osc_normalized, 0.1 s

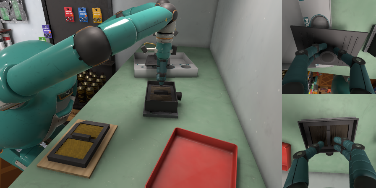R 556 25 110, -1 0 -100, -9 100 0, 25, tips 0 -22 146, 12 20 147, -12 20 147. L 526 310 119, 1 0 -100, 9 -100 0, 22, tips 0 20 144, 12 -13 144, -12 -26 147. Base. Camera 587 -649 402, -14 87 -47, 99 17 1

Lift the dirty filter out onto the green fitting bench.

[0.001, 0.002, -0.009, 0.000, 0.000, 0.000, 0.60, 0.000, 0.000, 0.000, 0.000, 0.000, 0.000, 0.000, 0.000, 0.000, 0.000, 0.000, 0.000, 0.000, 0.000, 0.000, 0.89, 0.000, 0.000, 0.000, 0.000, 0.000, 0.000, 0.000, 0.000, 0.000, 0.000, 0.000, 0.000]
